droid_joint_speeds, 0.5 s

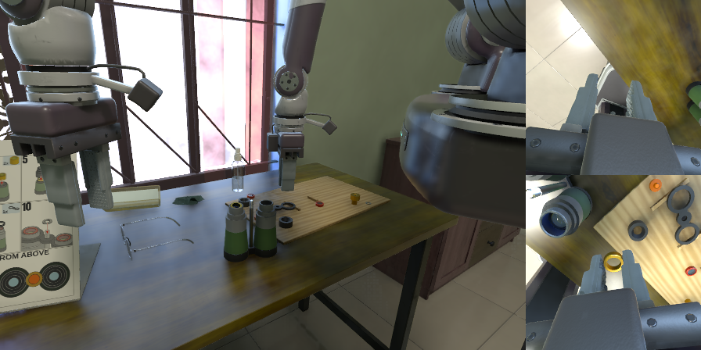R joints -14 36 27 107 -3 10 -18, 381 -112 142, 0 -1 -100, 56 -83 1, 22. L joints 14 31 26 88 0 35 0, 466 293 226, 0 0 -100, 25 -97 0, 36. Torso joints 785. Base. Camera 133 481 382, 44 -84 -33, -88 -47 3

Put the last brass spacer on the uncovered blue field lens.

[-0.33, 0.08, -0.09, -0.19, 0.00, 0.19, 0.33, 1.00, 0.00, 0.00, 0.00, 0.00, 0.00, 0.00, 0.00, 0.62, 0.000, 0.000, 0.000, 0.000]
